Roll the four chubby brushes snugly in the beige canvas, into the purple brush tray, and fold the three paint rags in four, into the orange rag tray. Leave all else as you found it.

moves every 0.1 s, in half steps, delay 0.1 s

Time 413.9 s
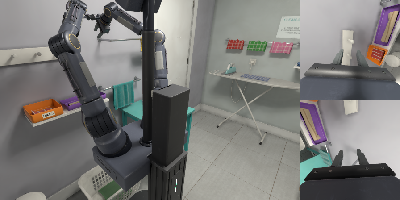C524 R410519558441558556458418540044e512524513 L376519523441557557542582461042e419524422

B495489500
B489477501
B483465501
R514496504501500503500 B478455501
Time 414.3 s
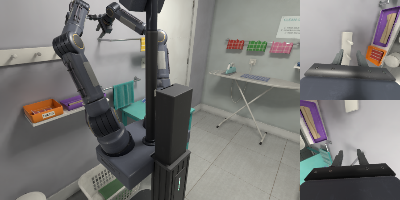C524 R416519560441558556458419540044e516524515 L381519525441557557542582461042e424524424

B475448501
B474444502
B473444502
B473444501
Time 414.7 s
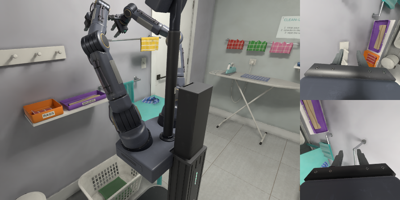C524 R440518570441557557459418539044e539524523 L406519534440557556542582461042e445524432

B476450501
B479455501
B483465501
B490478500
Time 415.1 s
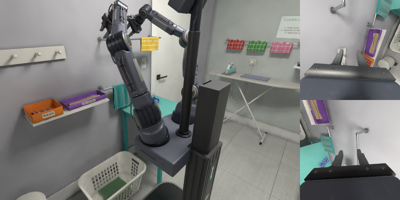C524 R463519579440557556459418539044e564524533 L429518543440557556542582461042e472524442

B495489500
B499494500
B500489500
B500478500
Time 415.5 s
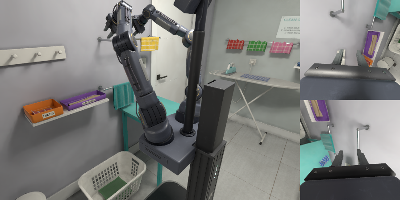C524 R465519579440557556458418539044e567524535 L431519543440557556542582461042e475524443

B500467500
R513498506 B500458500
B500449501
B500443501
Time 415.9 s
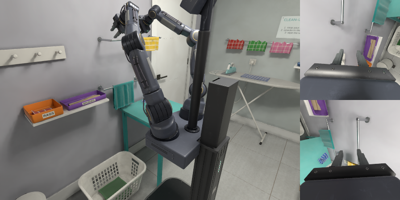C524 R478519593440557556458418539044e580524549 L444519557440557556542582461042e488524457

B500439500
B500433500
B500432500
B500430501
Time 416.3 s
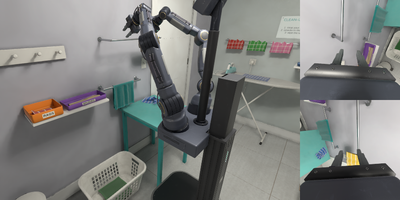C524 R496519613440557556458418539044e599524569 L463519577440557556542582461042e507524477

B500432501
B500435500
B500438500
B500443500
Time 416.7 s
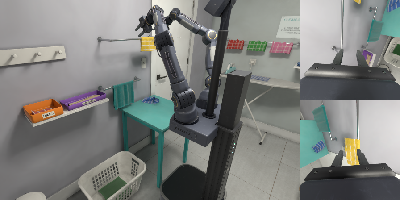C524 R516519634440557556458418539044e618524589 L482519598440557556542582461042e526524498

B500450500
B500458500
B500466500
B500477500
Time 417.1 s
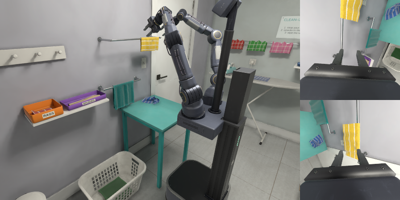C524 R528519647440557556458418539044e628524601 L494519611440557556542582461042e536524509

B500487500
B501493500
B506487500
B512473500
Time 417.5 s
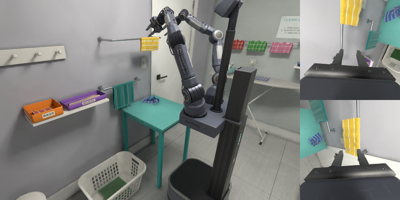C524 R531518650440557556458418539044e633524607 L497518614440557556542582462042e541524515

B518459500
B520452499
B520452499
B517461500
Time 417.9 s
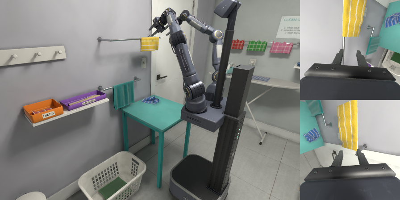C524 R539519673440557556458418539044e641524626 L505519637440558556542582461042e548524535

B512472500
hold
hold
hold
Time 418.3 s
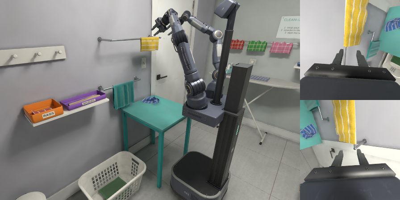C524 R542519679440557556458418539044e643524634 L508519643440557556542582461042e551524542

hold
hold
hold
hold
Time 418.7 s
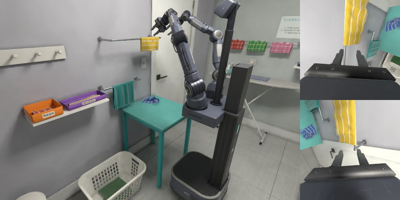C524 R541519678440557556458418539044e643524633 L507519642440557556542582461042e551524542

hold
hold
hold
hold
R490506509 L491506507500500500505
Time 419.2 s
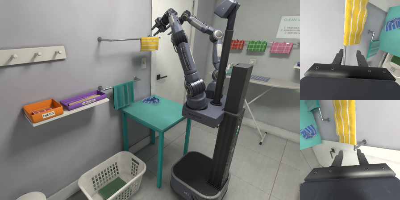C524 R541519678440557556458418539044e643524633 L507519642440557556542582461042e551524542

R477514518500500500503 L479516517500500500509
R466522529 L468524530
R460524533500500500504 L463528534500500500505
R456526536 L459528535
